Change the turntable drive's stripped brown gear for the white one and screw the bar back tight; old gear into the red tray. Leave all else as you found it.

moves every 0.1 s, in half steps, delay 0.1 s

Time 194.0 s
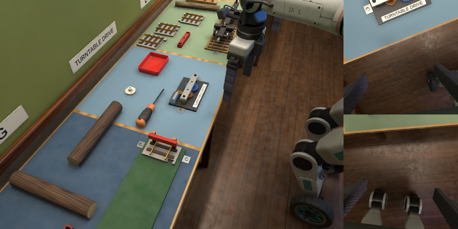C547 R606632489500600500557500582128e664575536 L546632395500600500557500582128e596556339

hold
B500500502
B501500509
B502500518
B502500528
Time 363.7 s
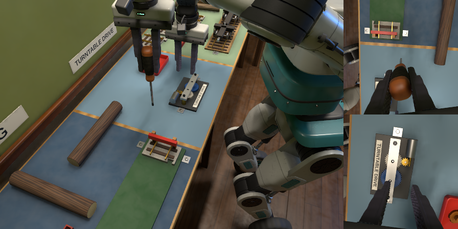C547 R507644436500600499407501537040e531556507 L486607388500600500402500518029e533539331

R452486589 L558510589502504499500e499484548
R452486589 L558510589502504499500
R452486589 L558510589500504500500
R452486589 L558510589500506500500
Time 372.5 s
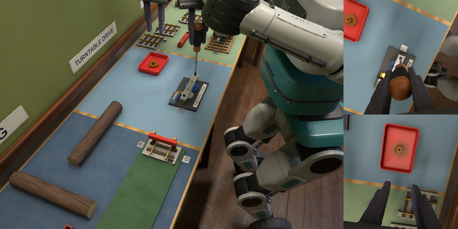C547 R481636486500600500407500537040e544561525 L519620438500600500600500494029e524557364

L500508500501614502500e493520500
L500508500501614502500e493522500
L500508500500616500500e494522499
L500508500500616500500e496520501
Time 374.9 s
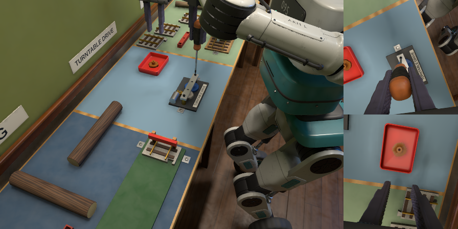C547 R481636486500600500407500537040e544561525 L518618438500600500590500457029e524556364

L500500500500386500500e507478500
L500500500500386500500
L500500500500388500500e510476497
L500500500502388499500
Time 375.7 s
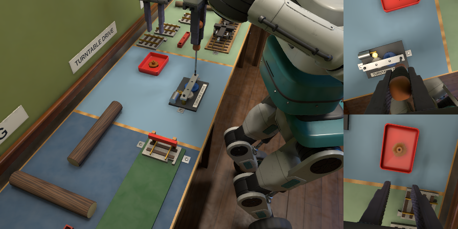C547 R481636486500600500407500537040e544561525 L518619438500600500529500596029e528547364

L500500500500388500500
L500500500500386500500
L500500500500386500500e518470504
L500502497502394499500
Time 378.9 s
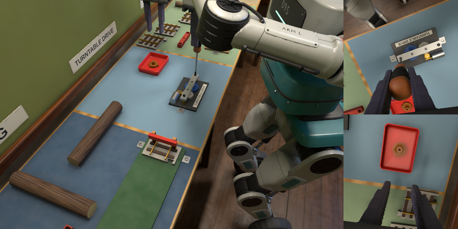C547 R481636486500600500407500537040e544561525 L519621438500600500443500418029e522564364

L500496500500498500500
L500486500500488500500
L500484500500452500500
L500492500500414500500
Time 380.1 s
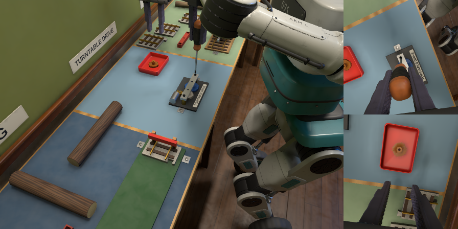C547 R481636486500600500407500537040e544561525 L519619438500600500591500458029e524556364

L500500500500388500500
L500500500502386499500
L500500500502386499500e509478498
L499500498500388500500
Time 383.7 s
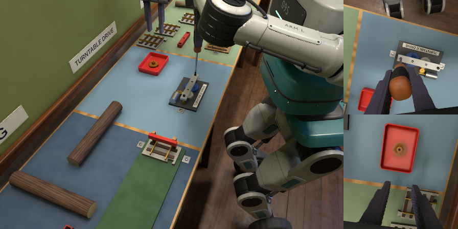C547 R481636486500600500407500537040e544561525 L519621438500600500480500402029e522563364

L500508500500568500500
L500508500
L500508500500506500500
hold
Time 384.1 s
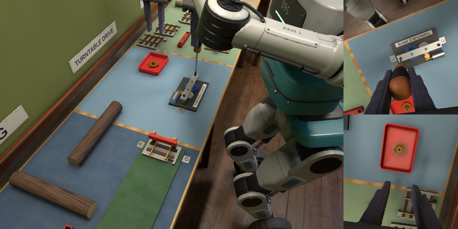C547 R481636486500600500407500537040e544561525 L519621438500600500443500418029e522564364

hold
L500496500500498500500
L500486500500488500500
L500484500500452500500
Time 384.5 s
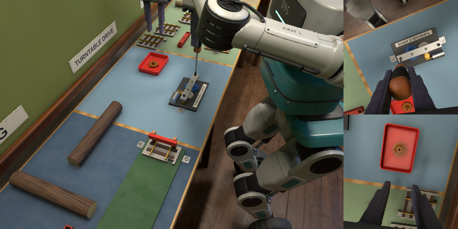C547 R481636486500600500407500537040e544561525 L519620438500600500445500417029e522563364

L500492500500414500500
L500500500500396500500e504482499
L498500501500390500500
L498500501500386500500
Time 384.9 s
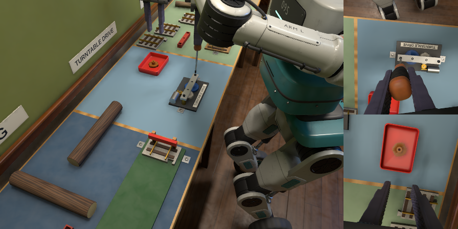C547 R481636486500600500407500537040e544561525 L519619438500600500506500400029e523560364

L501500502500386500500e506482501
L500500503500388500500
L500500500500388500500e507478500
L498500501500386500500
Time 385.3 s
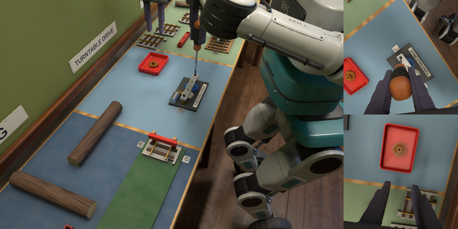C547 R481636486500600500407500537040e544561525 L519619439500600500579500439029e524556364

L498500501500386500500
L498500501500386500500e507482500
L499500498502386499500
L499500498502388499500e510474500
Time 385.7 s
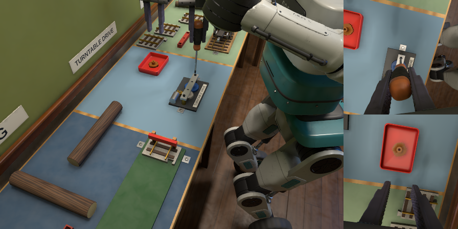C547 R481636486500600500407500537040e544561525 L518619439500600500598500520029e526552364

L499500498500388500500
L500498500500386500500
L500500500500386500500e514474505
L499500498500388500500
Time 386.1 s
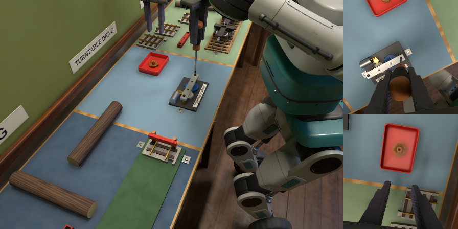C547 R481636486500600500407500537040e544561525 L518619438500600500549500587029e528547364

L500500500502388499500e515472503
L499500498502386499500
L499500498500386500500
L502500499500388500500e522470509
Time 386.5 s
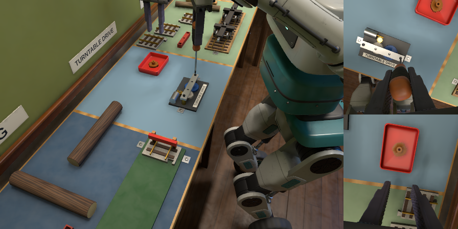C547 R481636486500600500407500537040e544561525 L518619438500600500466500594029e532541365

L502500499500396500500
L502510499500434500500
L500518500500484500500
L500514500500544500500
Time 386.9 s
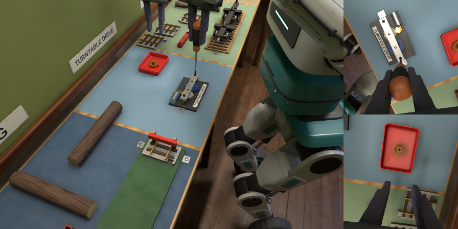C547 R481636486500600500407500537040e544561525 L518621438500600500419500558029e534538366

L498508501500590500500e482524493
L498508501500612500500e481528492
L498508501500616500500e480532493
L498508501500616500500e480532493
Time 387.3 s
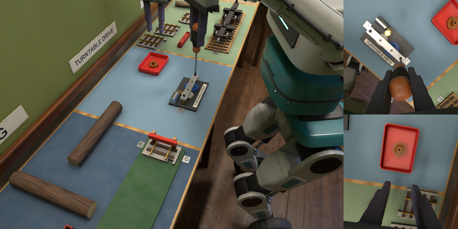C547 R481636486500600500407500537040e544561525 L518621438500600500471500596029e531543365

L498508501500616500500e482530493
L500508500500616500500e484530495
L500508500500616500500e485530497
L500508500500616500500e485530494
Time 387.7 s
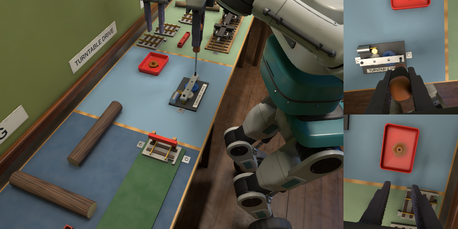C547 R481636486500600500407500537040e544561525 L518621439500600500553500585029e527549364

L500508500500616500500e486530495
L500508500500616500500e488528497
L500508500500614500500e489526498
L500508500500614500500e490524497
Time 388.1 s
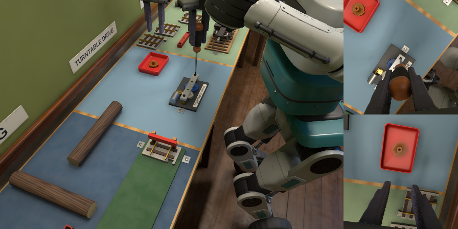C547 R481636486500600500407500537040e544561525 L519621439500600500599500516029e525554364

L500508500500616500500e492522496
L499508498500616500500e492522496
L499508498500616500500e490528497
L499508498500616500500e492526499
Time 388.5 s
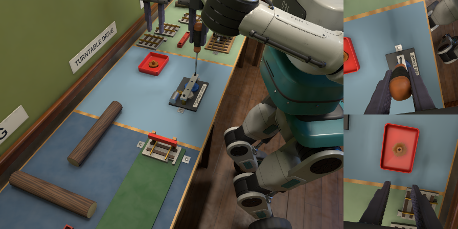C547 R481636486500600500407500537040e544561525 L519621439500600500577500436029e523558364

L499508498500616500500e493522498
L499508498500616500500e494518499
L499508498500616500500e495518496
L499508498500616500500e495520496
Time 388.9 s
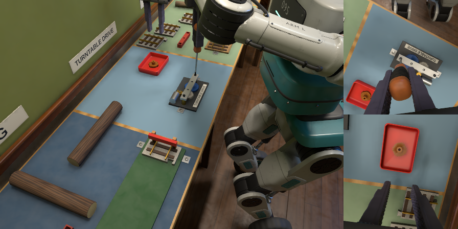C547 R481636486500600500407500537040e544561525 L519621438500600500502500400029e523562364

L499508498500608500500e495522496
L499508498500568500500e496516498
L499508498500526500500e499504498
hold
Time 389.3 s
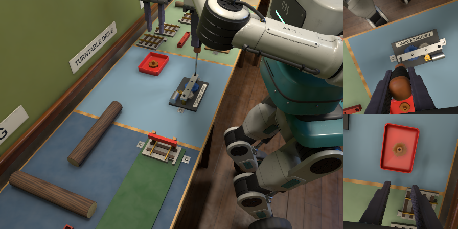C547 R481636486500600500407500537040e544561525 L519621438500600500444500417029e522564364

hold
L498496501500498500500
L500486500500488500500
L500484500500452500500
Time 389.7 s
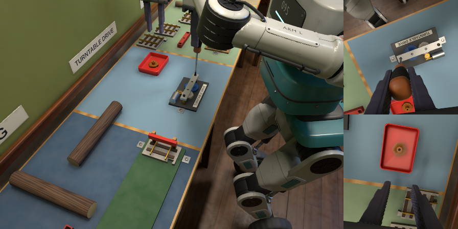C547 R481636486500600500407500537040e544561525 L519620438500600500445500417029e522563364

L500492500500414500500
L498498501500396500500e504484499
L500500503500390500500
L500500500500386500500e504482499
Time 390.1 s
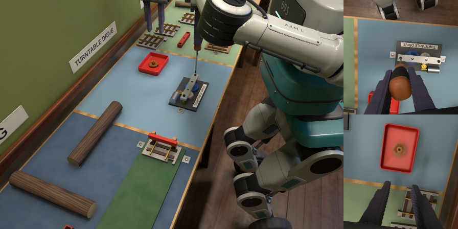C547 R481636486500600500407500537040e544561525 L519619438500600500506500400029e523560364

L501500502500386500500
L500500500500388500500e506482501
L498500501500388500500
L498500501500386500500e507480500
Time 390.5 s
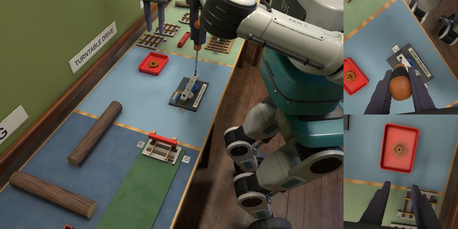C547 R481636486500600500407500537040e544561525 L519619439500600500579500439029e524556364

L500500500500386500500
L500500500500386500500e510476500
L498500501502388499500
L498500501502388499500e511474502
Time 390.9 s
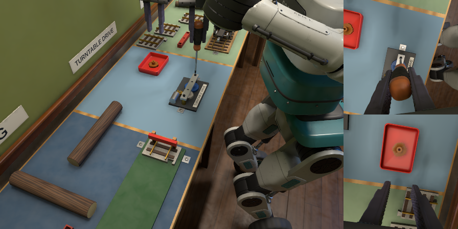C547 R481636486500600500407500537040e544561525 L519619439500600500598500520029e526551364

L499500498500386500500
L499500498500386500500
L499500498500388500500e512476503
L499500498502388499500
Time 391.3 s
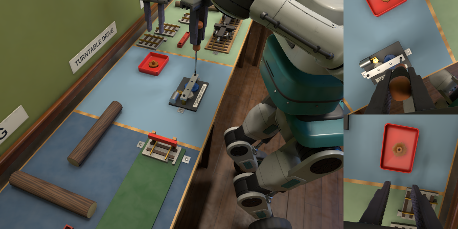C547 R481636486500600500407500537040e544561525 L518619438500600500549500587029e529546364

L500500500502386499500e516472505
L502500499500386500500
L502498499500386500500
L500500497500388500500e520470507
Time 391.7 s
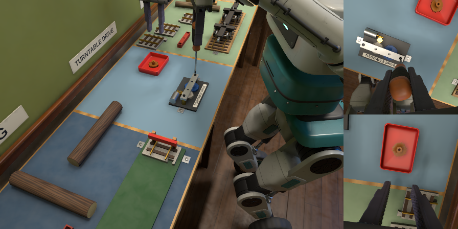C547 R481636486500600500407500537040e544561525 L518619438500600500466500594029e532540365

L499502498502396499500
L500510500500434500500
L500518500500484500500
L501514502500544500500e492514499
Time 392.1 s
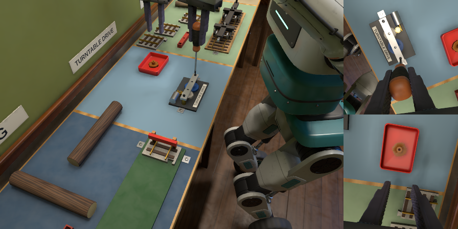C547 R481636486500600500407500537040e544561525 L518621438500600500419500558029e535537366

L500508500500590500500e484524495
L498508501500612500500e478532491
L498508501500616500500e476534491
L498508501500616500500e480532493
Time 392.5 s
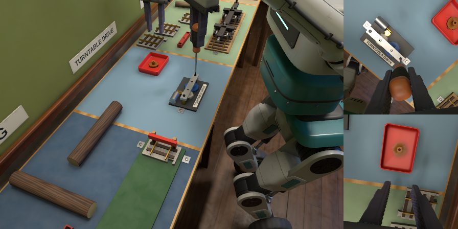C547 R481636486500600500407500537040e544561525 L518621438500600500471500596029e531542365

L500508500500616500500e482530493
L500508500500616500500e482532493
L500508500500616500500e484530495
L500508500500616500500e485530497
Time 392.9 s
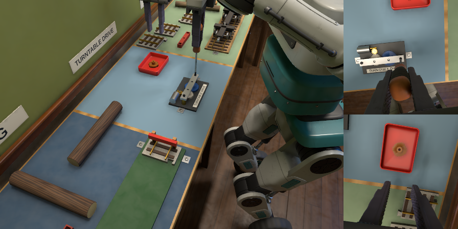C547 R481636486500600500407500537040e544561525 L518621439500600500553500585029e528548364

L500508500500616500500e486528498
L500508500500616500500e486528498
L500508500500616500500e489526498
L500508500500616500500e490526497
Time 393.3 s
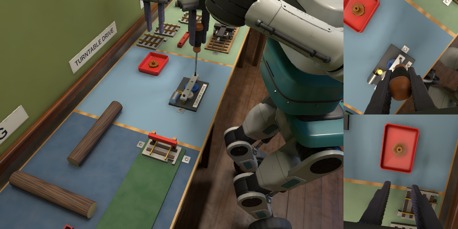C547 R481636486500600500407500537040e544561525 L519621439500600500599500515029e525553364

L500508500500614500500e490526497
L499508498500614500500e490524497
L499508498500616500500e492524496
L499508498501616502500e492524496
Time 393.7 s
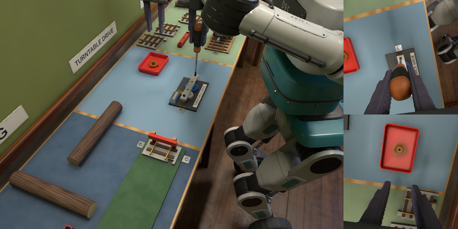C547 R481636486500600500407500537040e544561525 L519621439500600500577500436029e524558364

L499508498501616502500e492524496
L499508498500616500500e493520498
L499508498500616500500e494518499
L499508498500616500500e494522499
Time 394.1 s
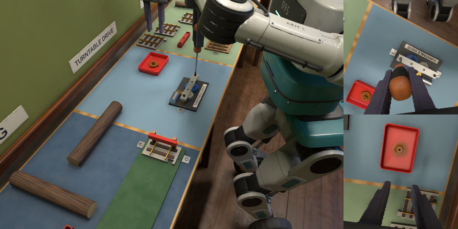C547 R481636486500600500407500537040e544561525 L519621438500600500502500400029e523561364

L499508498500608500500e495522496
L497508500500568500500e497512500
L498508501500526500500
hold
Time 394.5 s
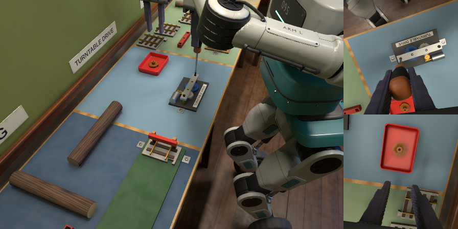C547 R481636486500600500407500537040e544561525 L519621438500600500444500417029e522563364

hold
L499496498500498500500
L499486498500488500500
L500484500501452502500
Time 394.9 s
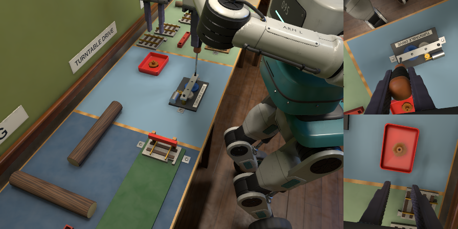C547 R481636486500600500407500537040e544561525 L519620438500600500445500417029e522563364

L501492502501414502500e504482499
L501498502500396500500e506480501
L500500500500390497500
L501500502502388499500
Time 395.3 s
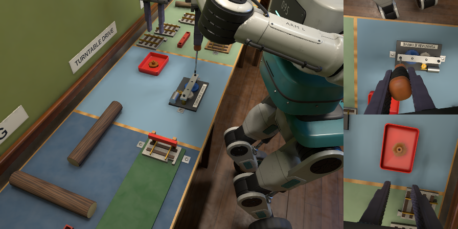C547 R481636486500600500407500537040e544561525 L519619438500600500506500400029e523559363

L498500501500386500500e506480501
L498500501500386500500
L500500503500386500500e508478501
L500502500499388498500
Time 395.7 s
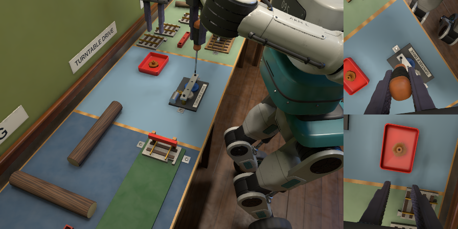C547 R481636486500600500407500537040e544561525 L519619438500600500579500439029e524555363

L498500501500388500500
L498500501500386500500e510476500
L498500501500386500500
L500498500500386500500
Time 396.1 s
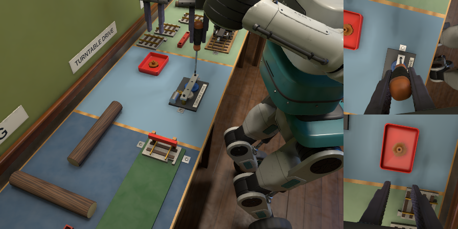C547 R481636486500600500407500537040e544561525 L518619439500600500598500520029e526551364

L499500498500386500500e512474503
L499500498502388499500
L499500498502388499500e514474502
L499500498500386500500
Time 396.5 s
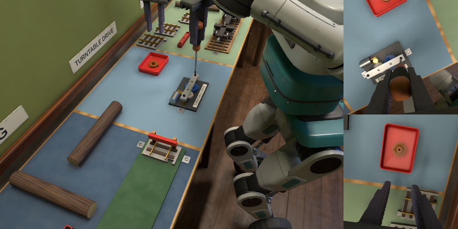C547 R481636486500600500407500537040e544561525 L518619439500600500549500587029e529545364

L499500498500386500500
L499500498500388500500e518470507
L499500498500388500500
L500498500500386500500e522470509
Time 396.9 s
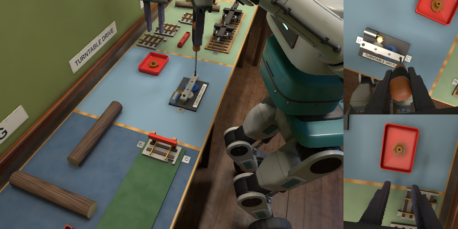C547 R481636486500600500407500537040e544561525 L518620438500600500466500594029e533539366

L502502499500394500500
L502510499500434500500
L500518500500486500500
L500514500500546500500e490514497
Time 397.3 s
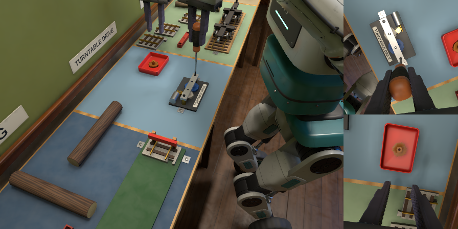C547 R481636486500600500407500537040e544561525 L518621438500600500418500558029e535537367

L498508501500592500500e482524493
L498508501500614500500e477530490
L498508501500618500500e477534490
L500508500500618500500e478534491
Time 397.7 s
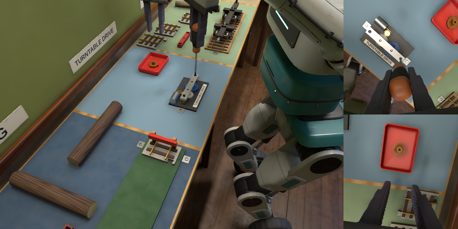C547 R481636486500600500407500537040e544561525 L518621438500600500472500596029e531542365

L500508500500618500500e480532493
L500508500500618500500e482530493
L500508500500618500500e484532495
L500508500500618500500e485530497
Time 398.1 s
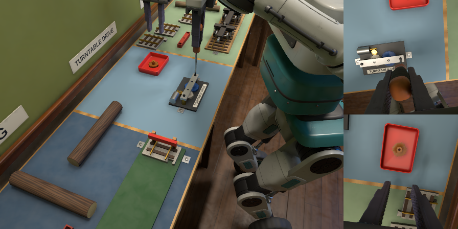C547 R481636486500600500407500537040e544561525 L518621439500600500555500583029e528548364

L500508500500618500500e486528498
L500508500500618500500e487528500
L500508500500618500500e488528497
L500508500500618500500e489528498
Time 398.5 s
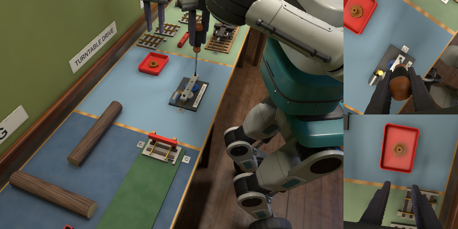C547 R481636486500600500407500537040e544561525 L519621439500600500599500511029e525553364

L502508499500618500500e490526497
L502508499500620500500e492522496
L499508498500612500500
L499508498500572500500
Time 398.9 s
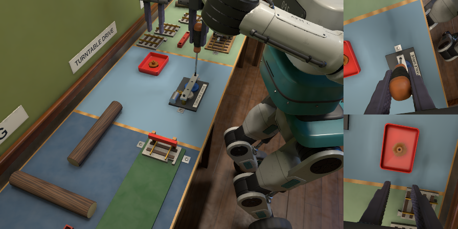C547 R481636486500600500407500537040e544561525 L519621438500600500573500432029e524557364

hold
hold
hold
L500508500500530500500
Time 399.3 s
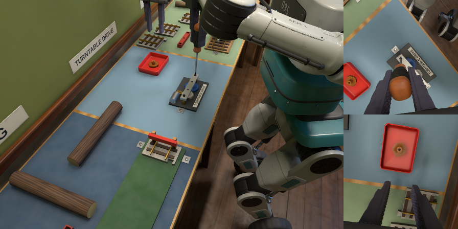C547 R481636486500600500407500537040e544561525 L519621438500600500558500419029e523558363

L500508500500554500500
L500508500500562500500
L500508500500562500500e498508497
L502508499500562500500
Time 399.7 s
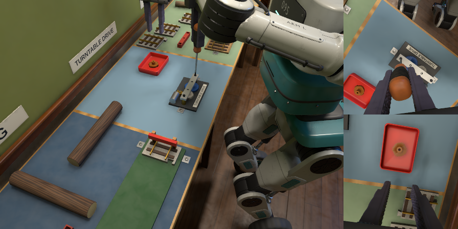C547 R481636486500600500407500537040e544561525 L519621438500600500529500404029e523560364

L500508497500560500500
L499508498500540500500
hold
L500508500
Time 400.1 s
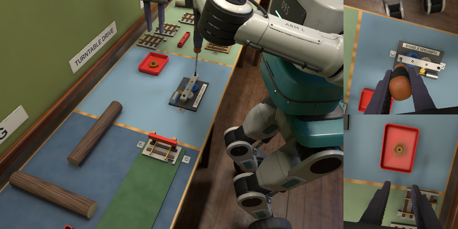C547 R481636486500600500407500537040e544561525 L519621438501600500499500400029e523561363

L500508500498508501500
hold
L502504499500506500500
L500478497500494500500
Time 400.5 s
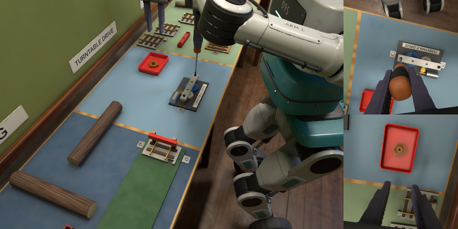C547 R481636486500600500407500537040e544561525 L519621438500600500498500400029e523561363

L498454494500474500500
L495456486500438500500e508466491
L491476479500408500500e505472481
L489492476500396500500e505476476
